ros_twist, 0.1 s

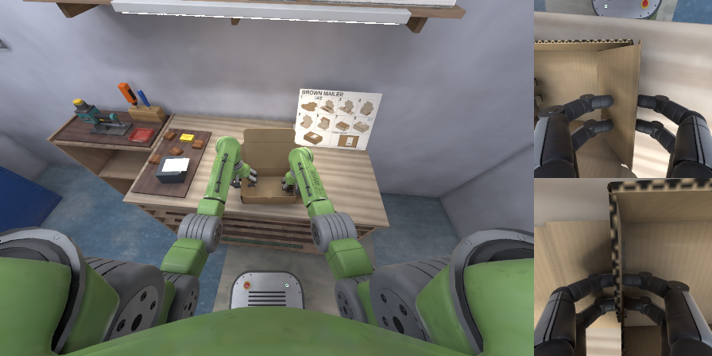R 532 -121 -2, 3 1 -100, -1 100 1, 0, tips 19 -9 128, 18 4 128, -18 7 129, -18 -8 129. L 528 107 52, 0 -18 -98, 0 98 -18, 26, tips 19 22 131, 18 -19 129, -18 -20 129, -18 23 131. Base. Head 0 57. Camera 77 12 776, 56 -1 -83, 0 -100 1

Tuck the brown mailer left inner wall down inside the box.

right_twist: {linear: {x: 0.000, y: 0.000, z: 0.000}, angular: {x: 0.00, y: 0.00, z: 0.00}}
right_gripper: {position: 0.000}
right_thumb: {thumb_x: 0.000, thumb_y: 0.000, thumb_z: 0.000}
right_index: {index_x: 0.000, index_y: 0.000, index_z: 0.000}
right_middle: {middle_x: 0.000, middle_y: 0.000, middle_z: 0.000}
right_ring: {ring_x: 0.000, ring_y: 0.000, ring_z: 0.000}
left_twist: {linear: {x: 0.000, y: 0.000, z: 0.000}, angular: {x: 0.00, y: 0.00, z: 0.00}}
left_gripper: {position: 0.011}
left_thumb: {thumb_x: 0.000, thumb_y: 0.000, thumb_z: 0.000}
left_index: {index_x: 0.000, index_y: 0.002, index_z: 0.010}
left_middle: {middle_x: 0.000, middle_y: -0.013, middle_z: 0.008}
left_ring: {ring_x: 0.000, ring_y: 0.000, ring_z: 0.000}
cmd_vel: {linear: {x: 0.000, y: 0.000}, angular: {z: 0.00}}
head: {pan: 0.00, tilt: 0.00}
